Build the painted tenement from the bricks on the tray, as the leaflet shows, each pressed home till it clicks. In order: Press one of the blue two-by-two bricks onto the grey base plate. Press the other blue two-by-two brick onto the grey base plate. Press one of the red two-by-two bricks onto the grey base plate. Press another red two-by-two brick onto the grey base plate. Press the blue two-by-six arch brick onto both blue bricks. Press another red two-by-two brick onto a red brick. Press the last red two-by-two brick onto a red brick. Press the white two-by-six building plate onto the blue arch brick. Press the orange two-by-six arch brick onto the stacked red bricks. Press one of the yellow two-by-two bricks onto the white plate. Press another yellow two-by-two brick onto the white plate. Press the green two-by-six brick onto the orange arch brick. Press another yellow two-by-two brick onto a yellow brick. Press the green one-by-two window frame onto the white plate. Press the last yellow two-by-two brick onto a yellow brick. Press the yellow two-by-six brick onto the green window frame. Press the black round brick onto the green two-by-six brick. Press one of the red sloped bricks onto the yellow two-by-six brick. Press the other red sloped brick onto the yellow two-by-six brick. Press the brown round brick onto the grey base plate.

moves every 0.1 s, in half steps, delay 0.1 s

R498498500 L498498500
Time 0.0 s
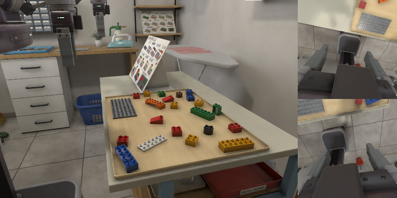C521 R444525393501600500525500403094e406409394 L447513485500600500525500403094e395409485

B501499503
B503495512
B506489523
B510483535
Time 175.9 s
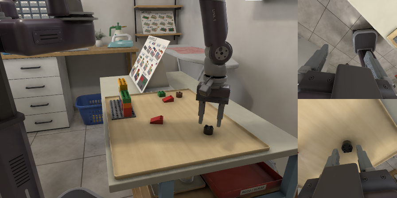C521 R549578395500600500592500460046e525455397 L399513534500600500567500426094e381409486

R497518501
R497534501501502498500
R497536501
R498526499
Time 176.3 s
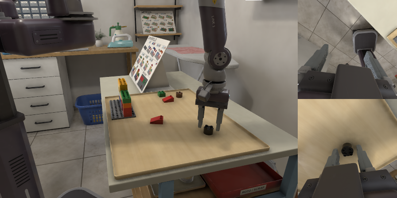C521 R549584396500600500591500459046e526460396 L399513534500600500567500426094e381409486

R496514500
hold
hold
R498496499500500500473
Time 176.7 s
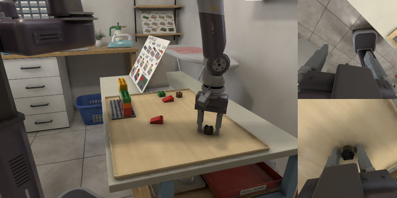C521 R548586396500600500591500460046e526462396 L399513534500600500567500426094e381409486

hold
hold
R498498499
R497494501
R490474505500498500500
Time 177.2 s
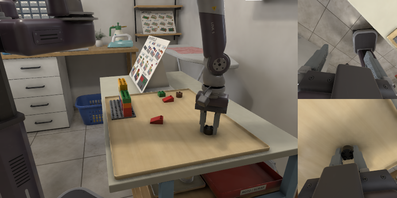C521 R548586396500600500591500460030e526462396 L399513534500600500567500426094e381409486

R476454511500496500500
R450446523500488500500
R424450537500482500500
R410458545500478500500
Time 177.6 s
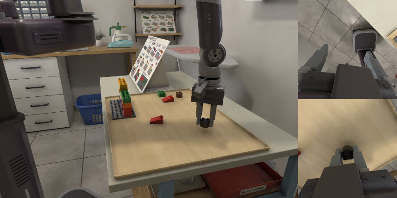C521 R542577399501600500594499465030e523450401 L399513534500600500567500426094e381409486

R406464547499478502500
R405468549501478503500
R404470551501478503500
R402472550502478501500
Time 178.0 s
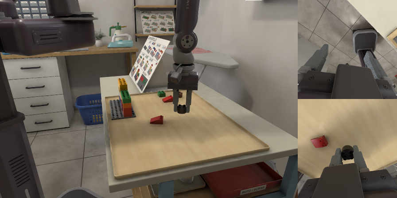C521 R525571408501600500598499478030e520444408 L399513534500600500567500426094e381409486

R402472547500478500500
R404472548502476501500
R405472549501476503500
R404474548501478503500
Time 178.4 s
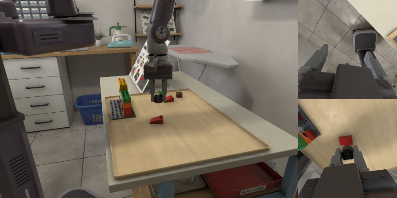C521 R503564420501600500600499497030e510437426 L398513534500600500567500426094e381409486

R404474548502478501500
R409482547502478501500
R414490543502478501500
R436506530502482501500
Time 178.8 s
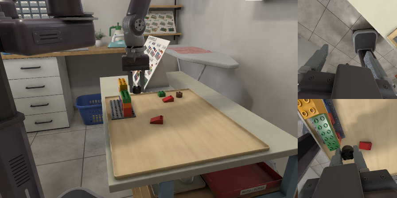C521 R484560431501600499599499513030e495436446 L398513534500600500567500426094e381409486

R459520519502486501500
R481518507501492503500
hold
hold
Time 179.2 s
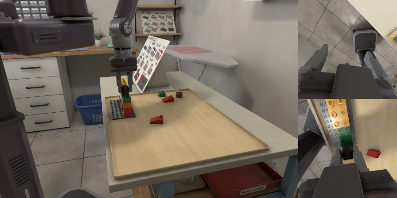C521 R476563434500600500598500521030e490440452 L398513534500600500567500426094e381409486

R500500500
hold
R499506497
R500510496
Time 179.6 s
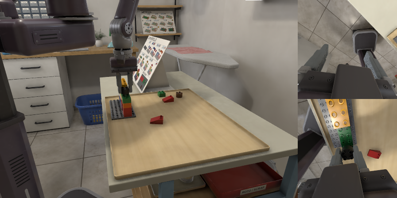C521 R476563435500600500598500521030e491440452 L398513534500600500567500426094e381409486

R500508496
R498502496
R499500494
R502500494
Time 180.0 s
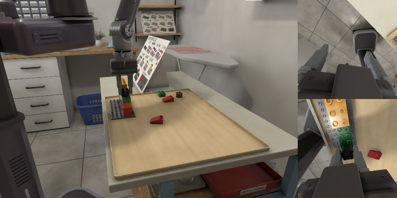C521 R476564434500600500598500521030e491442452 L398513534500600500567500426094e381409486

R504500498
R505500503
R501500506
R495500504
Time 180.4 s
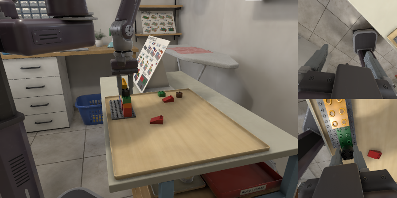C521 R477565434500600500598500521030e492442452 L398513534500600500567500426094e381409486

R494500498
R494500494
R498500492
R502500494
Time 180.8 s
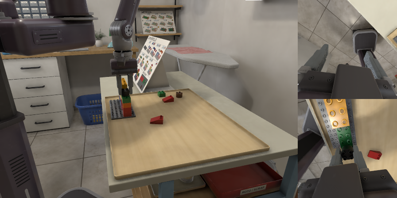C521 R476565434500600500598500521030e491442452 L398513534500600500567500426094e381409486

R502506497
R500512500
R499516502
hold
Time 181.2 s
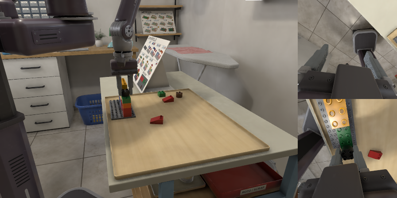C521 R476565434500600500598500521030e492443452 L398513534500600500567500426094e381409486

R502506501
R502500501503500499510
R502498501503500499508
hold
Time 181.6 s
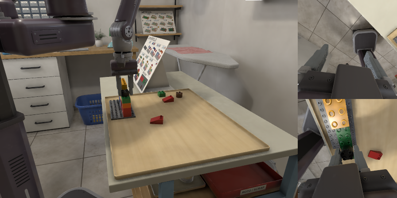C521 R476565434500600500598500521040e492443452 L398513534500600500567500426094e381409486

hold
hold
hold
hold
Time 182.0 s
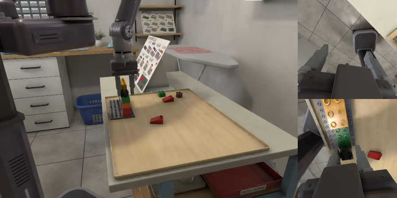C521 R476565434500600501598500521038e492443452 L398513534500600500567500426094e380409486

hold
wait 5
R499480497500496500500
R502460497500488500500
R508452491500478500500
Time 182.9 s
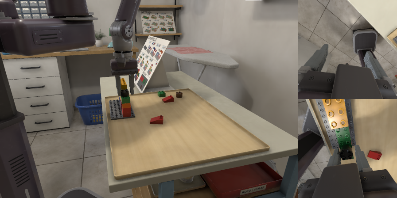C521 R477564434500600501598500522038e492441451 L398513534500600500567500426094e381409486

R519456486500468500507
R533470478500464500500
R546486472500464500500
R551502468499464502500
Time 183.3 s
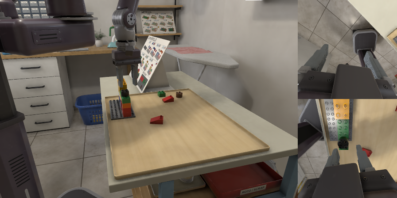C521 R481555432500600501591500542045e494431443 L398513534500600500567500426094e381409486

R551512468500464500500
R550518470499466497500
R547522471498466499500
R547526471498464499500
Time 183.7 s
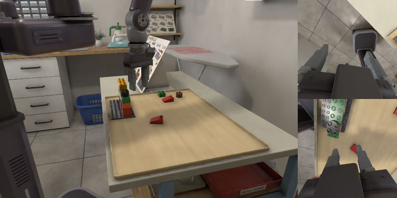C521 R493558424500600501575500566045e506432429 L398513534500600500567500426094e380409486

R543530473500464500500
R540536473501464498500
R535540477499466497500
R528544482499466497500
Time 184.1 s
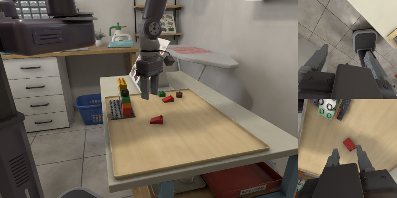C521 R502565419499600501555500584045e513440421 L398513534500600500567500426094e380409486

R517546487500464500500
R510542492500464500500
R505536496499464497500
R501528498499464497500
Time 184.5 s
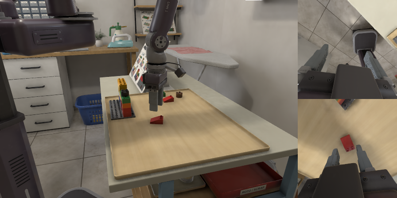C521 R506574416499600500531500595045e517449419 L399513534500600500567500426094e381409486

R498522499501468498500
R498512499501480498500
hold
hold
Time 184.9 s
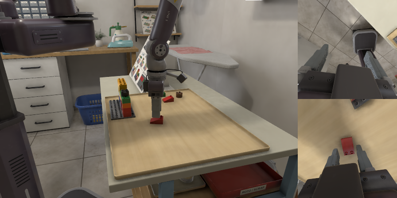C521 R506579416500600500513500599045e518453419 L398513534500600500567500426094e381409486

hold
hold
R497516501
R496534502499502502500
R497536501
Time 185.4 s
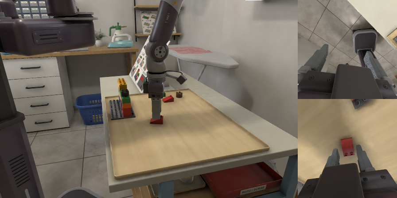C521 R506582416500600500513500599045e518456420 L398513534500600500567500426094e381409486

R500524500
R498512499
hold
hold
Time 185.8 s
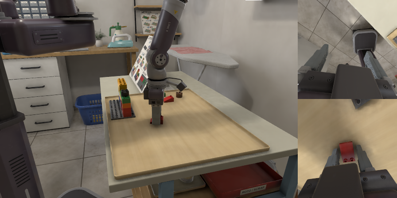C521 R506586417499600500514501599045e519460420 L399513534500600500567500426094e381409486

R498498499501500498473
hold
hold
hold
